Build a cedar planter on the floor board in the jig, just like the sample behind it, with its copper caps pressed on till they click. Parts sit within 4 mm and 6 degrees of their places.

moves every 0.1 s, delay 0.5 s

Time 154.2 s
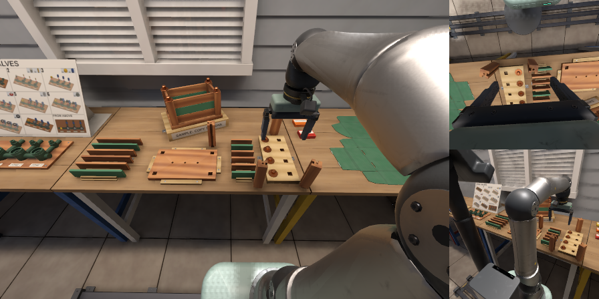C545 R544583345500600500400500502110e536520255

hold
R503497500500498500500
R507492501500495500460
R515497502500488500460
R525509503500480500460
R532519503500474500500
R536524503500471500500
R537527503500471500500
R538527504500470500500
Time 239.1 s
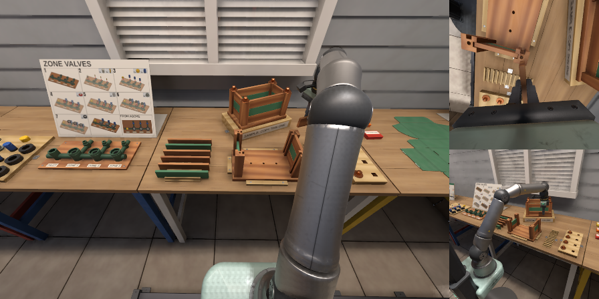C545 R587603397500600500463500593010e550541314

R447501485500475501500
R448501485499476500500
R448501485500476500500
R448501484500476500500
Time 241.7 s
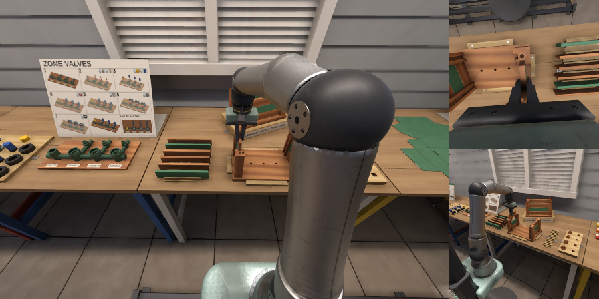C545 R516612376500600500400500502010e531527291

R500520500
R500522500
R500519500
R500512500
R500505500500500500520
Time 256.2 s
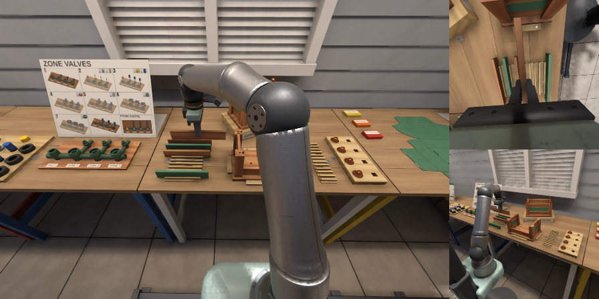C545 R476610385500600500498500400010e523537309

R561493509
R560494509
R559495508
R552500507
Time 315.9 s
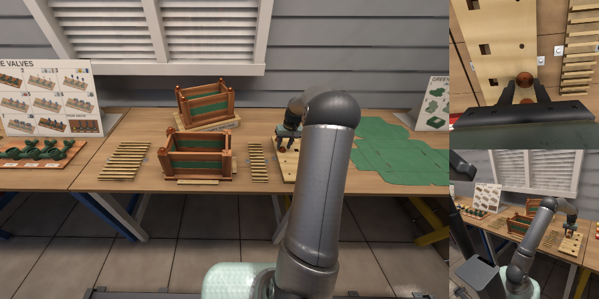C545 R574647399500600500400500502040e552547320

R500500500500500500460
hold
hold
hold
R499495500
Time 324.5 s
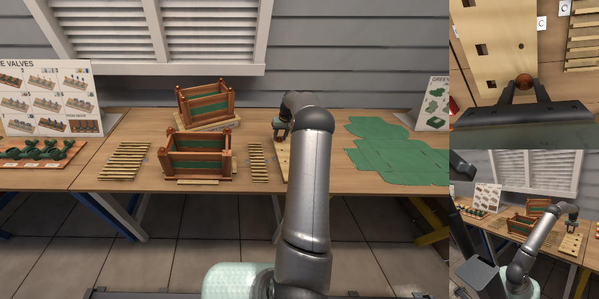C545 R574649418500600500400500502039e554563333

R498483498
R489480491
R477481483
R466479474
R458476467
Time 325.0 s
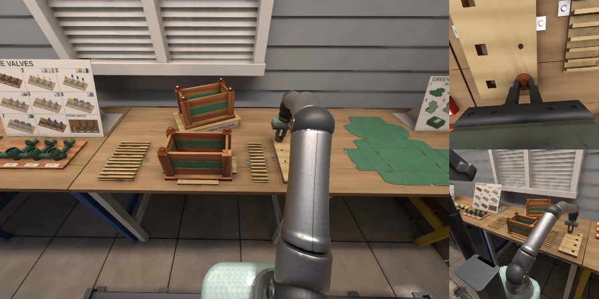C545 R574649418500600500400500502019e554563333

R454473464
R454473463
R454473464
R453473464
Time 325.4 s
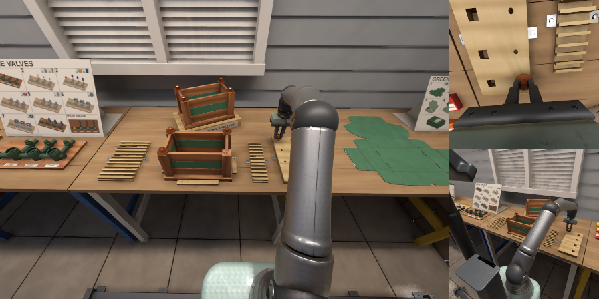C545 R569641414500600501400500502019e551556329

R453473464
R454473464
R454473464
R454473464
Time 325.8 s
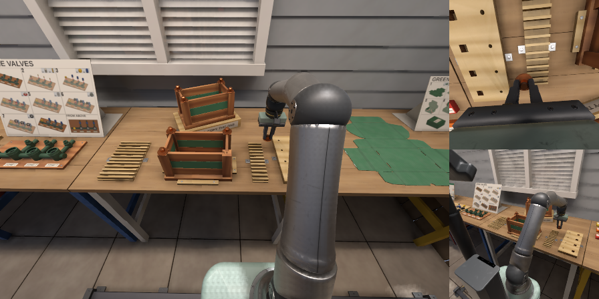C545 R549630399500600501400500502019e541540314

R454474464
R457476466
R466483474
R477491482
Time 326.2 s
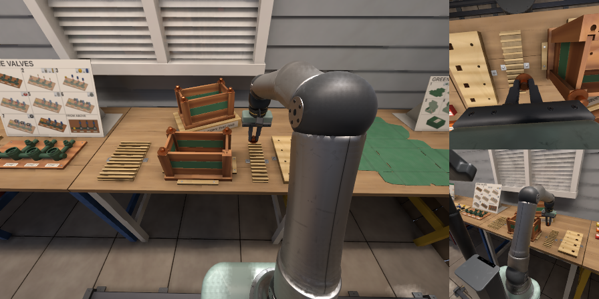C545 R529618383500600501400500502019e534530297

R488502491
R496510497
R499510500
R500505500
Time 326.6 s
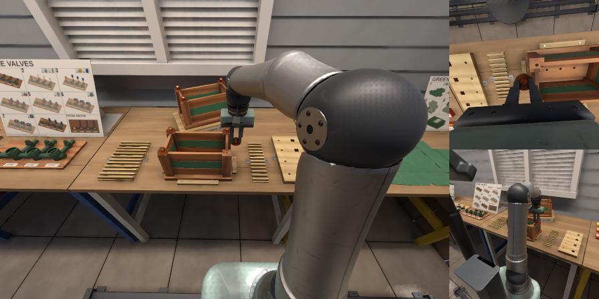C545 R507606366500600501400500502019e531524281

hold
hold
hold
R500501500
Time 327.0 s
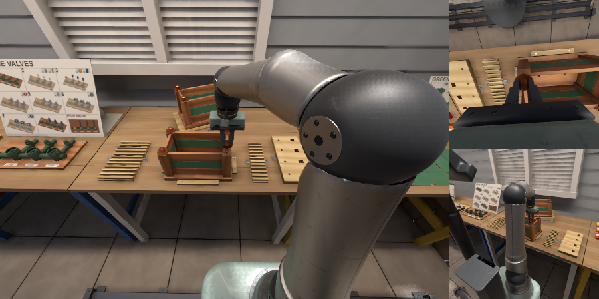C545 R502607363500600500400500502019e530523280

R500503500
R501508500
R501513500
R500513500
R499510500
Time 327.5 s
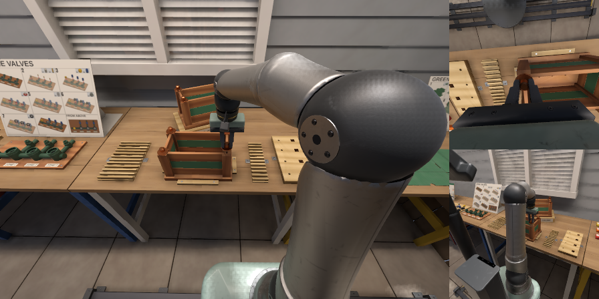C545 R502608363500600500400500502019e530524280

R500509500
R500508500
hold
R500503500
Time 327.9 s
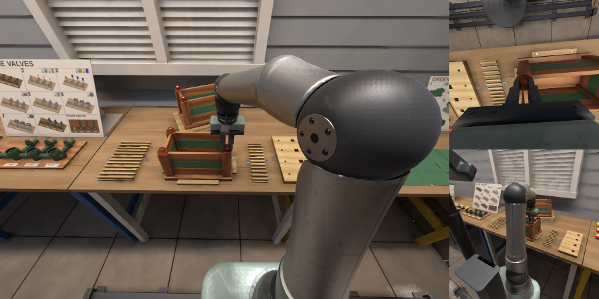C545 R503611363500600500400500502019e530524281

hold
hold
R500507500
R500510500
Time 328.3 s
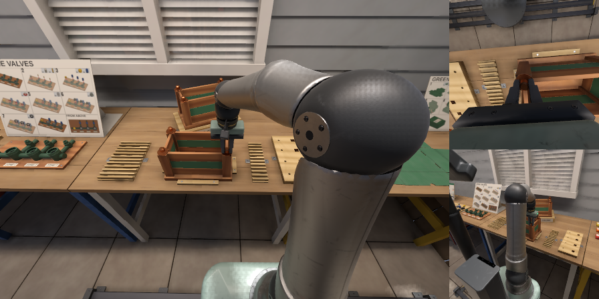C545 R502615363500600500400500502019e530524282

R500514500
R500516500
R500516500
R500515500
R500509500
R500502500
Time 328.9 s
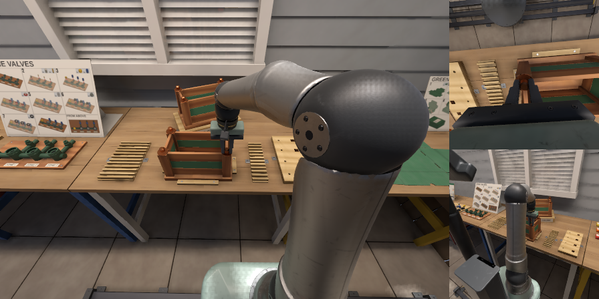C545 R502616363500600501400500502019e530524283

R500501500
hold
hold
R500501500500500500521
hold
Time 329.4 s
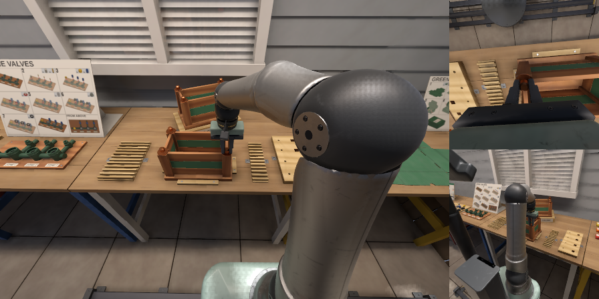C545 R502616363500600501400500502019e530524283

hold
hold
R500494500
R500481500
R500466494
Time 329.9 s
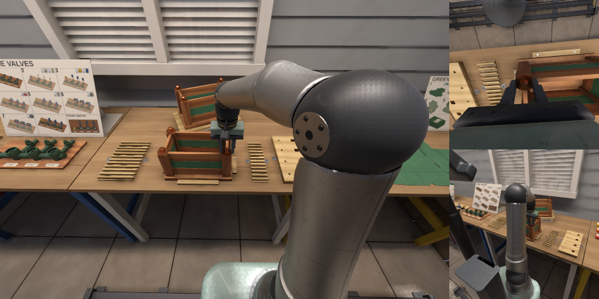C545 R502616363500600501400500502040e530524282

R500454483
R500451472
R500456462
R499467462
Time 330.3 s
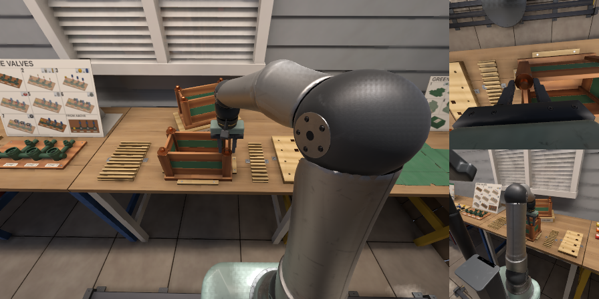C545 R502614363500600500400500502040e530524282

R499478470
R500489483
R500496493
hold
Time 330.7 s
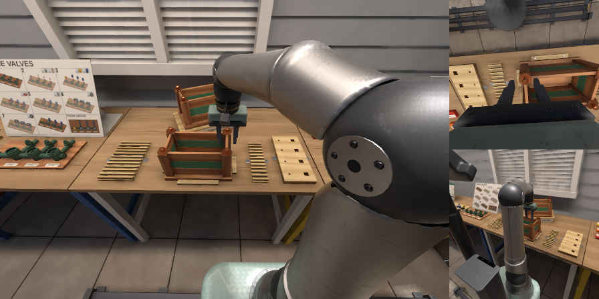C545 R502594354500600501400500502040e532522271

hold
hold
hold
hold
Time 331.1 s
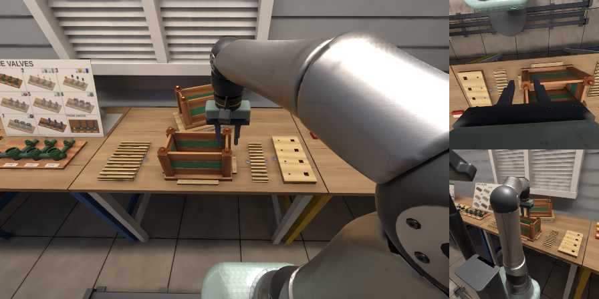C545 R502586343500600501400500502040e535520259

hold
hold
hold
hold
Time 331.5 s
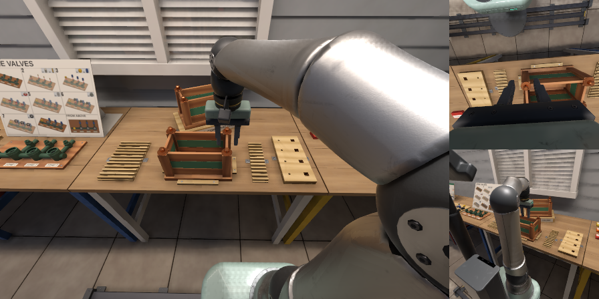C545 R502586343500600501400500502040e535520258

hold
hold
hold
hold
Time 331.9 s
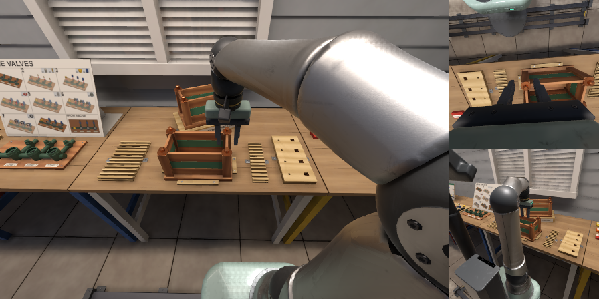C545 R502586343500600501400500502040e535520258

done
